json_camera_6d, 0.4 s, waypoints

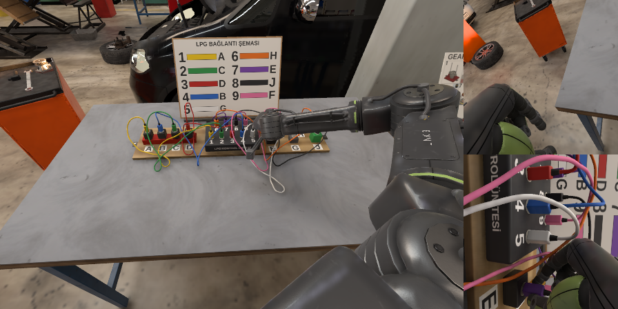R 148 -81 777, 56 21 80, -59 -58 57, 0, tips 16 37 124, 19 60 126, 7 43 73, -10 40 64, -22 39 58. L -511 208 270, 12 61 78, 68 52 -51, 11, tips 15 -28 124, 15 -66 125, 6 -43 75, -10 -40 66, -22 -39 59. Base. Head -33 45. Camera 1375, 0 -70 -71
{"right": {"position": [0.148, -0.081, 0.777], "rotation": [-0.584, 0.787, 0.199, -0.586, -0.578, 0.568], "gripper": 0.000, "thumb": [0.016, 0.037, 0.124], "index": [0.019, 0.060, 0.126], "middle": [0.007, 0.043, 0.073], "ring": [-0.010, 0.040, 0.064], "little": [-0.022, 0.039, 0.058]}, "left": {"position": [-0.511, 0.208, 0.270], "rotation": [0.720, -0.595, 0.359, 0.684, 0.518, -0.514], "gripper": 0.011, "thumb": [0.015, -0.028, 0.124], "index": [0.015, -0.066, 0.125], "middle": [0.006, -0.043, 0.075], "ring": [-0.010, -0.040, 0.066], "little": [-0.022, -0.039, 0.059]}, "base": [0.000, 0.000, 0.000], "head": [-0.572, 0.790]}

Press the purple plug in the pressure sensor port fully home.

{"right": {"position": [0.148, -0.080, 0.777], "rotation": [-0.584, 0.787, 0.198, -0.586, -0.577, 0.569], "gripper": 0.000, "thumb": [0.019, 0.068, 0.109], "index": [0.022, 0.028, 0.110], "middle": [0.007, 0.043, 0.069], "ring": [-0.010, 0.040, 0.060], "little": [-0.020, 0.040, 0.055]}, "left": {"position": [-0.511, 0.208, 0.270], "rotation": [0.720, -0.595, 0.359, 0.684, 0.518, -0.513], "gripper": 0.011, "thumb": [0.015, -0.028, 0.124], "index": [0.015, -0.066, 0.125], "middle": [0.006, -0.043, 0.075], "ring": [-0.010, -0.040, 0.066], "little": [-0.021, -0.040, 0.059]}, "base": [0.000, 0.000, 0.000], "head": [-0.571, 0.790]}
